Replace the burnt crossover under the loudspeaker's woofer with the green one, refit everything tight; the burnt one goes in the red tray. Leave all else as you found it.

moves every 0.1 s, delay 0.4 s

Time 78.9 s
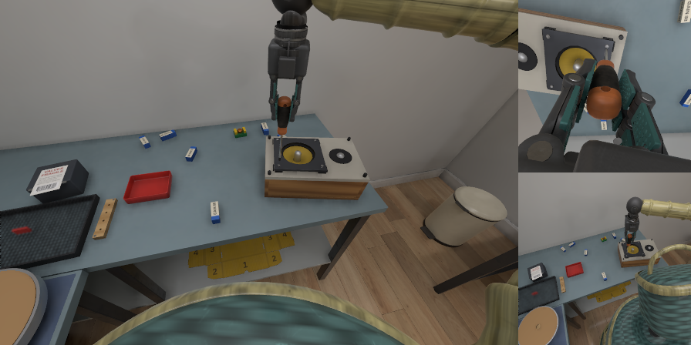C546 R516563366500600500407500536031e628516323 E503546

R500499499500553499500
R499499499500554500500e494478486
R500498500500554500500e494479486
R501499500500554499500
R500500500500553499500e490476485
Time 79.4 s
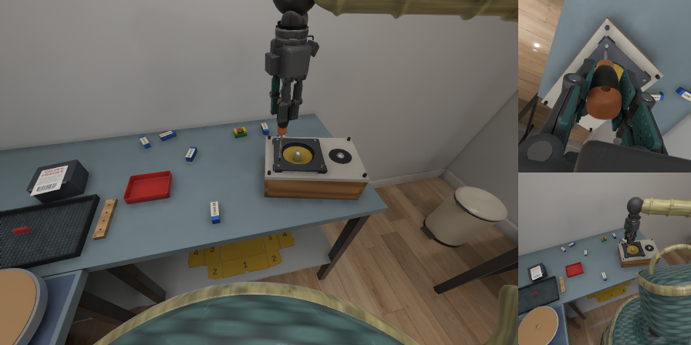C546 R516563366500600500481500598031e625504316 E503546

R499499499501553499500
R499499500500554500500e488476484
R500499500500554500500e487476484
R500500500500553499500e484475483
R499499499500554499500
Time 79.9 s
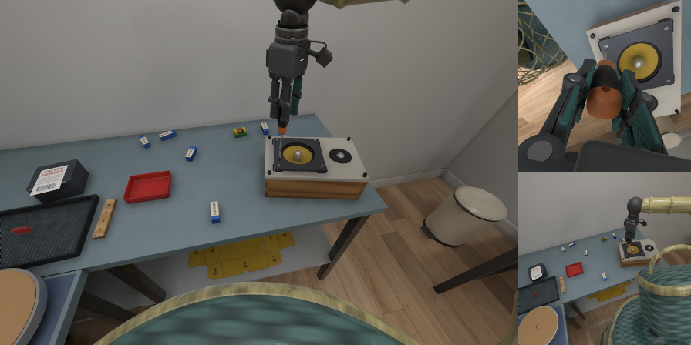C546 R516563366500600500566500576031e622494309 E503546

R499499499500550499500e481475481
R500499500501532500500
hold
R501499500500501500500
hold
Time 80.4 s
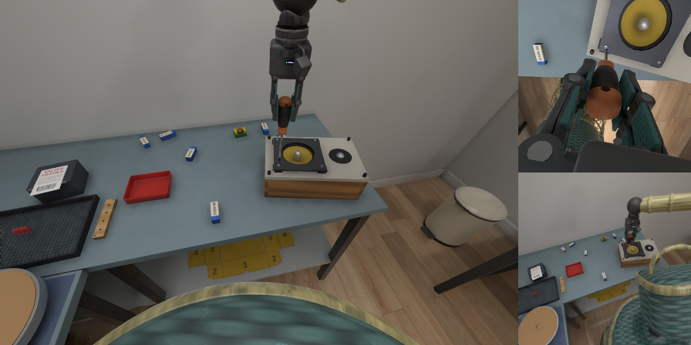C546 R516563366500600500597500477031e612478298 E503546

R498500500
R498506499
R498512498
R499514498
R500511499
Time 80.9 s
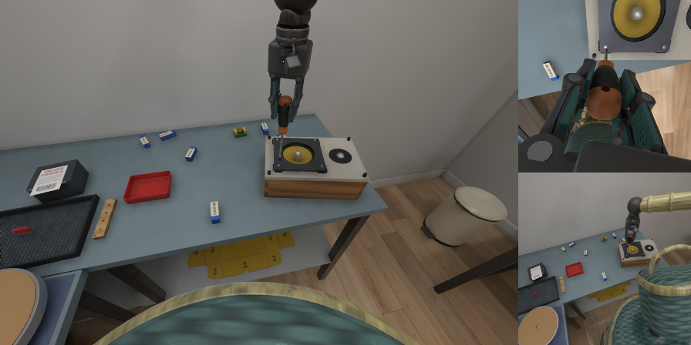C546 R516563366500600500594500467031e610476296 E503546

R500506499
hold
hold
hold
R499503500499478500500e511515512
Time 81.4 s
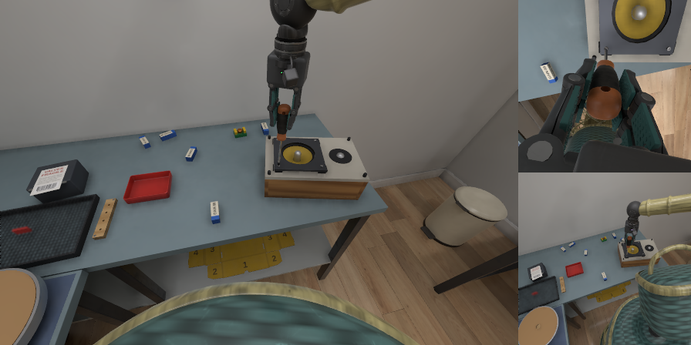C546 R516568365500600500594500467031e610477298 E503546

R499503500499454500500
R500503501499445501500e523531522
R500503500499445501500
R500503500500444501500e520531519
R500503500500444501500
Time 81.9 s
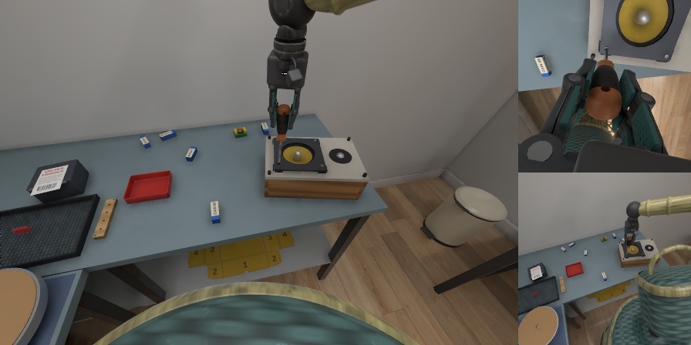C546 R516568365501600501599499489031e611479299 E503546

R500503500499444502500e517531518
R500503500499444501500
R500503500499444501500e513529517
R500503500499445501500
R500503500499445501500e510528515
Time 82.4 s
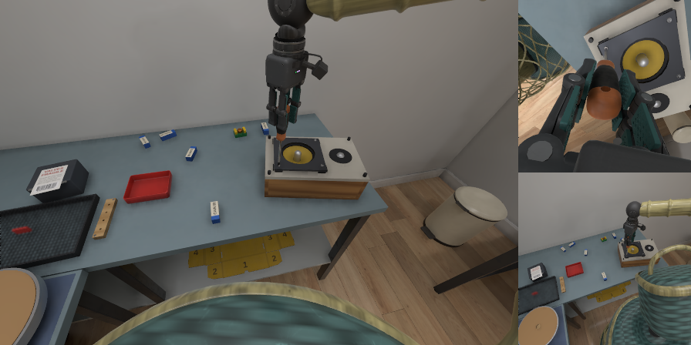C546 R516568365501600501560499580031e620493309 E503546

R500503500499444501500
R500503500499444501500e507527514
R500503500499444501500
R500503500499444501500e505526513
R499503500499444500500
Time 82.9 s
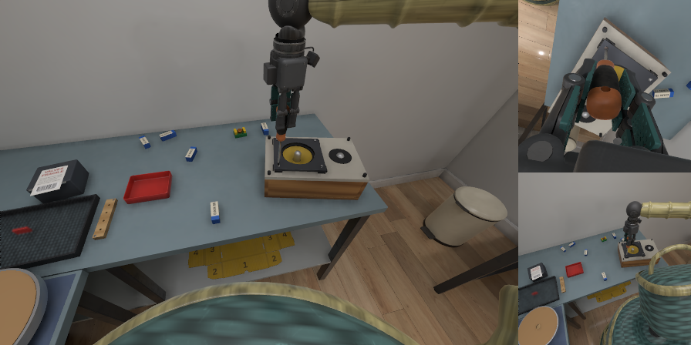C546 R516568365501600501463499593031e626506317 E503546

R499503500499445500500e502523512
R500502500499449500500
R500499500499467501500
R501495499499487501500
hold
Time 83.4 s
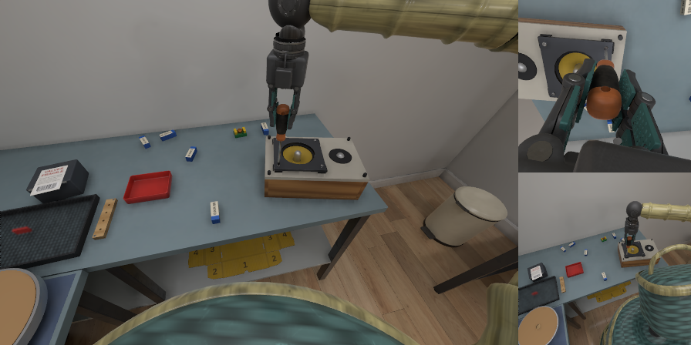C546 R516568365501600501400501505031e628520325 E503546

R499497499
hold
hold
hold
hold
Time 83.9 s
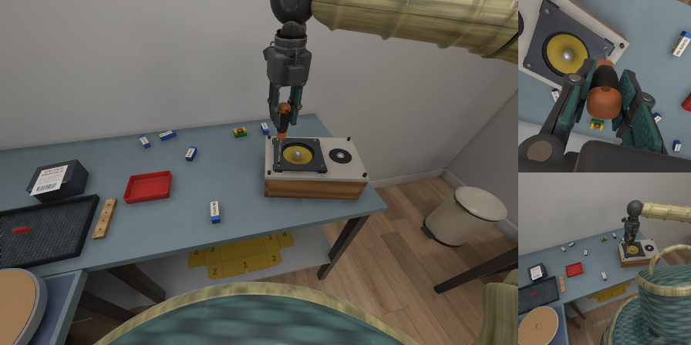C546 R516566365500600500403500476031e629523326 E503546

R500499500
R501499499
hold
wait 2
R499500501500522499500e498495499
R499500500500544499500
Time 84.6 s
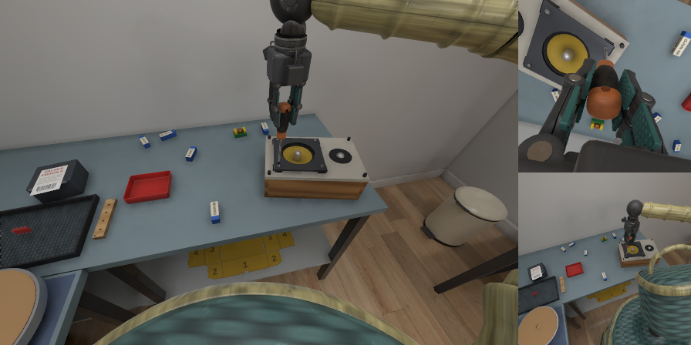C546 R516566365500600500403500476031e629523325 E503546

R499499500500551500500e498481490
R499499499500552500500e498481490
R500499500500553500500e497481490
R500499500500552499500
R499499499500552499500e495479488
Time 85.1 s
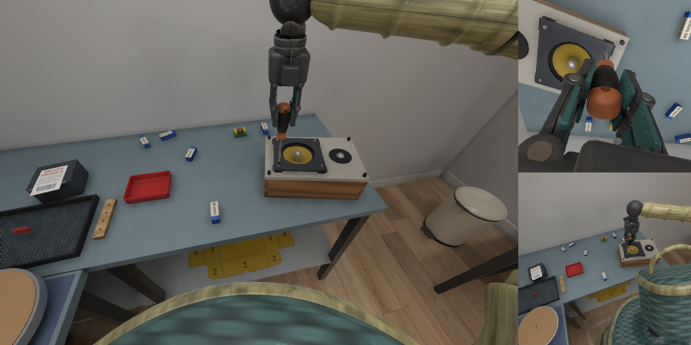C546 R516567365500600500402500518031e628518323 E503546

R499499499500553499500
R500500500500552499500e494479488
R500499500501553500500
R500499500501553500500e493478487
R500498500500552500500
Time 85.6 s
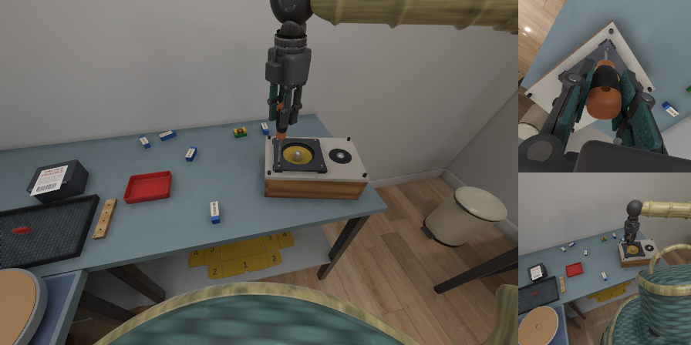C546 R516566365500600500460500592031e626506317 E503546

R500500500500552499500e489477486
R499500500500552499500
R499499499500553500500e487476484
R500498499500553500500
R500499500500552500500e484475483
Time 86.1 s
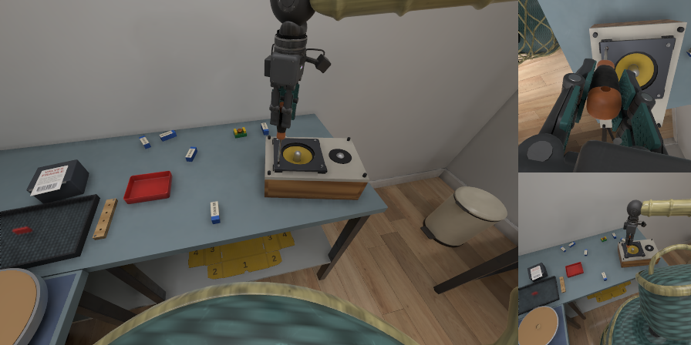C546 R516567365500600500555500584031e622494309 E503546

R500499500500552499500
R500500500500553499500e478474481
R500499499500553499500
R500499500500553500500e475474479
R499499500500552500500e472475479
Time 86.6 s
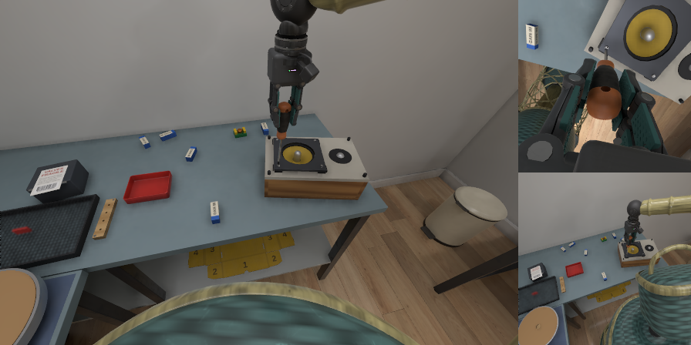C546 R516566365500600500599500510031e615483302 E503546

R499499500500552499500e469475478
R500500500500549499500
R500503499500531499500
R500506499e493496498
R501506500500501500500
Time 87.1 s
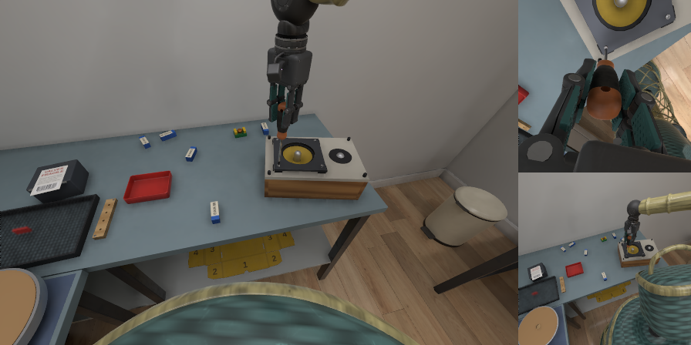C546 R516566365500600500555500417031e598466289 E503546

hold
hold
hold
R500500501
R500496502
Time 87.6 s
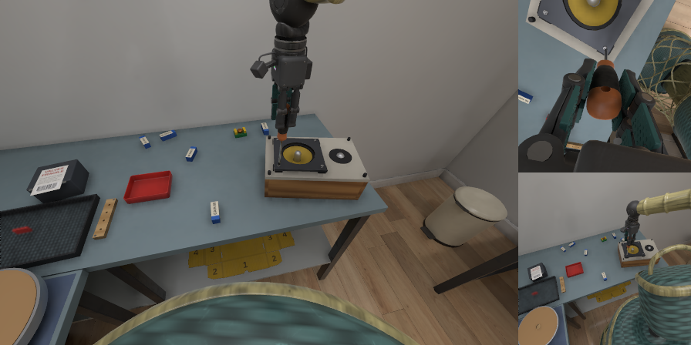C546 R516567365500600500521500402031e593462286 E503546

R500496502
R499499501501500500500
R499504501
R499507500
R500505500
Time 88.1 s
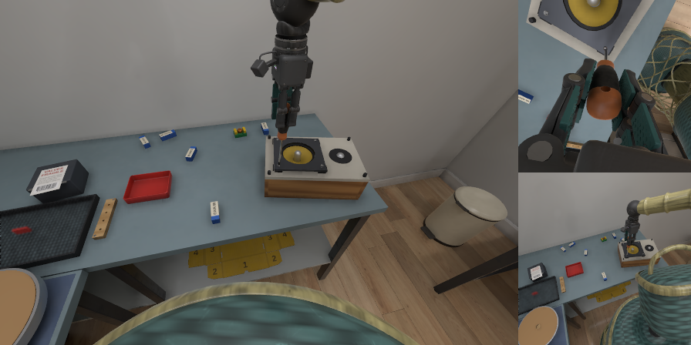C546 R516566365500600500521500402031e592462285 E503546

hold
R500505500
hold
hold
R500500499
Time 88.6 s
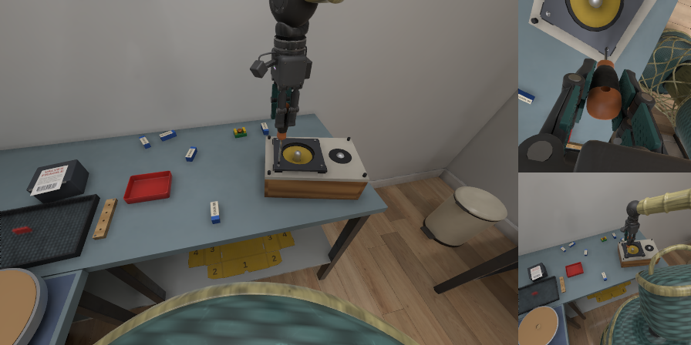C546 R516567366500600501521501402031e592462286 E503546

R500496499e504501500
hold
R499499499
R499504499
R499507500
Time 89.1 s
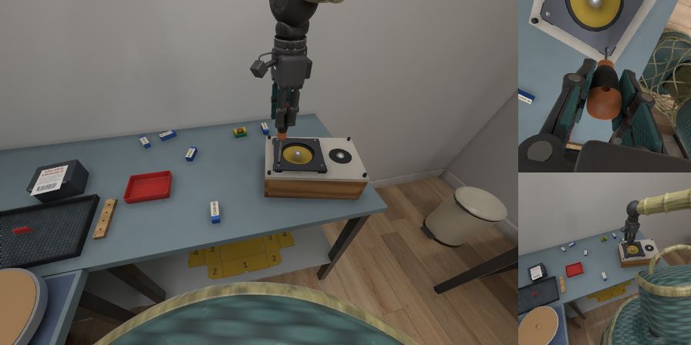C546 R516567365500600501521501402031e592462285 E503546

R500505500
R500502500
hold
hold
R500502500499478500500e516512511
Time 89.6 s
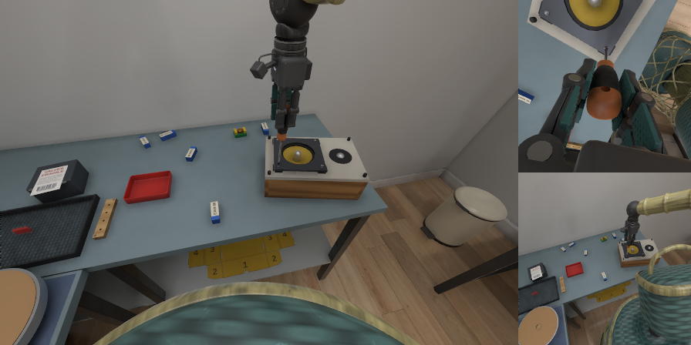C546 R516568365500600500521500402031e592462286 E503546

R500502500500456500500e531523521
R501502500499448501500
R501502500499447501500e534529524
R499502500500446501500
R499502500499447501500e528529523
R500502500499447501500
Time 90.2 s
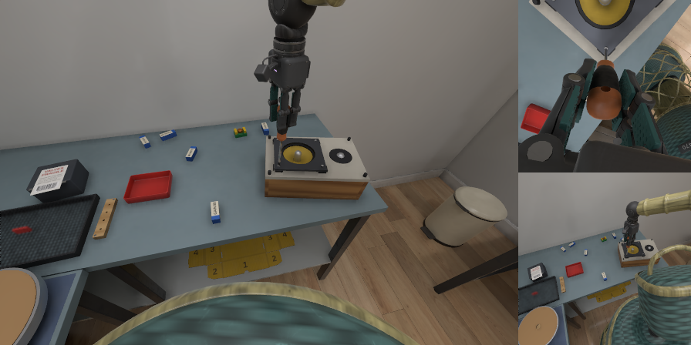C546 R516568365501600500558500419031e602469292 E503546

R500502500499447501500e524530521
R500502499499447501500
R500503500499447501500e520530519
R500503500499447501500
R500502500499447501500e515529517
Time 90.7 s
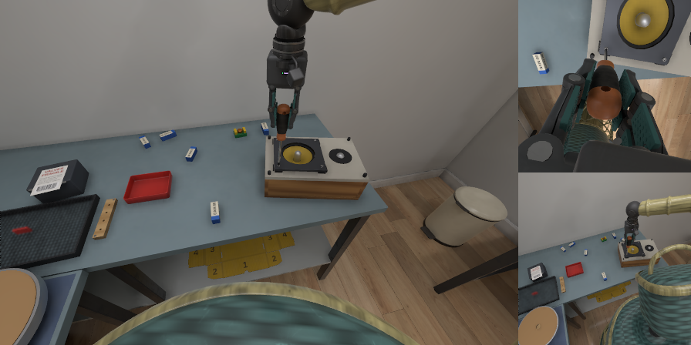C546 R516568365501600500600499504031e615484303 E503546

R500503500499447501500
R500503500499446501500e512527516
R500503500499447501500
R500503500499447501500e510526515
R500503500499446501500
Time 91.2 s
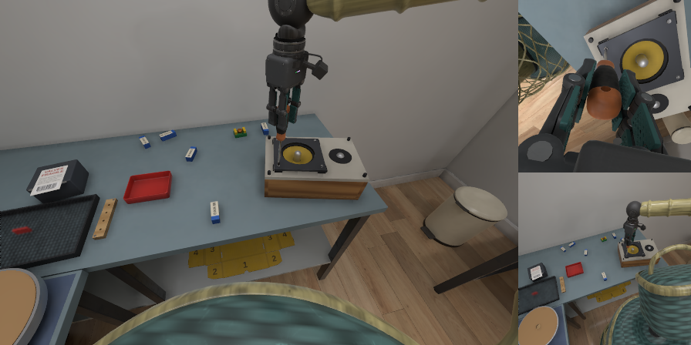C546 R516568365501600501560499580031e621495310 E503546

R500503500499447501500e507526514
R500503500499447501500
R499503500499447501500e504524513
R499503500499446500500
R499503500499447500500e503523512
